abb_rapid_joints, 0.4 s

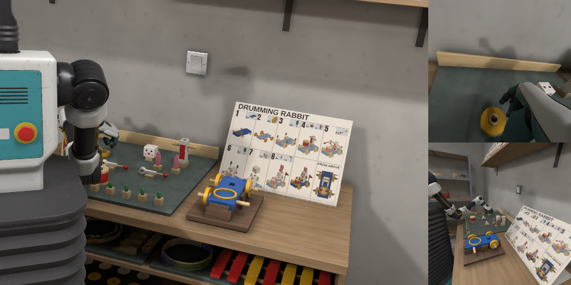R joints 26 4 86 -28 -83 75, 568 -345 49, 29 7 -95, 28 -96 1, 43, tips 15 7 124, 15 87 126, 6 43 74, -10 41 66, -22 39 59. Torso joints 343. Base. Camera -1175 27 690, 86 -41 -32, -40 -91 9
MoveAbsJ [26.4,4.1,85.9,-27.5,-82.9,75.3], vmax, fine, tool0;
g_MoveTo 43.4;
Set_thumb [15.0,6.6,124.3];
Set_index [14.9,86.6,125.6];
Set_middle [6.3,43.4,74.3];
Set_ring [-9.9,40.6,65.7];
Set_little [-21.7,39.1,59.2];
Set_torso [343.0];
Set_base [0.0,0.0,0.0];

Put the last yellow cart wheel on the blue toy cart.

MoveAbsJ [25.4,4.0,83.1,-28.3,-79.5,76.8], vmax, fine, tool0;
g_MoveTo 43.6;
Set_thumb [15.1,6.4,124.3];
Set_index [14.9,86.7,125.6];
Set_middle [6.3,43.5,74.4];
Set_ring [-10.0,40.7,65.3];
Set_little [-21.5,39.0,59.2];
Set_base [0.1,0.1,0.0];
